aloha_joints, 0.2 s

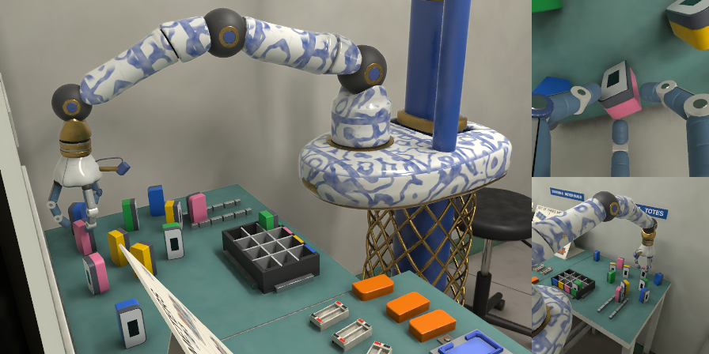R joints 7 65 -4 51 4 58 -55, 707 -96 73, 10 -2 -99, 71 71 6, 43, tips 0 -30 146, 26 15 146, -25 15 147. Torso joints 560. Base. Camera 791 946 553, -41 -83 -38, -89 46 -4
[0.114, 1.134, -0.072, 0.885, 0.067, 1.020, -0.957, 0.30, 0.000, -0.030, 0.146, 0.026, 0.015, 0.146, -0.025, 0.015, 0.147, 0.560, 0.000, 0.000, 0.000]

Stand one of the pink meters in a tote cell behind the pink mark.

[0.115, 1.146, -0.072, 0.883, 0.067, 1.010, -0.955, 0.12, 0.000, -0.019, 0.146, 0.016, 0.009, 0.146, -0.015, 0.009, 0.147, 0.560, 0.000, 0.000, 0.000]
